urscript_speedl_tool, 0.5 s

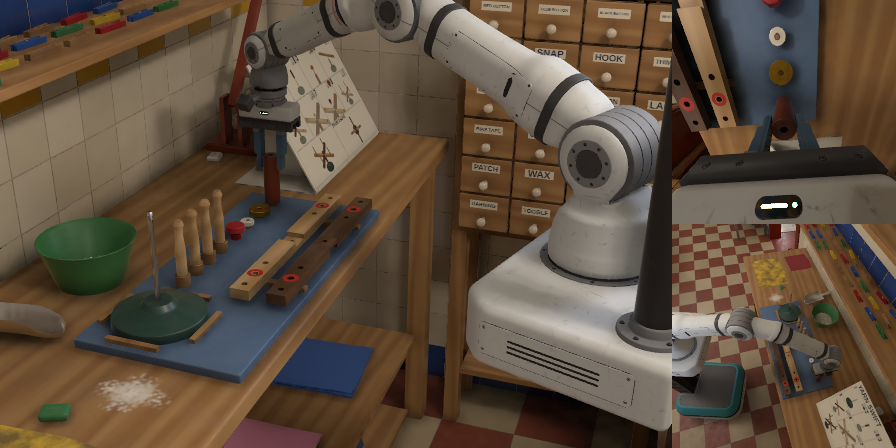R -133 630 1683, -1 100 0, -93 -1 36, 32. Base. Camera 1539, 0 41 91, 100 1 0

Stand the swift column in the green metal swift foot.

speedl(in_tool([0.007, 0.001, -0.075, 0.00, 0.00, 0.00]), a=5)
rq_move(255)
set_base([0.000, 0.000, 0.000])
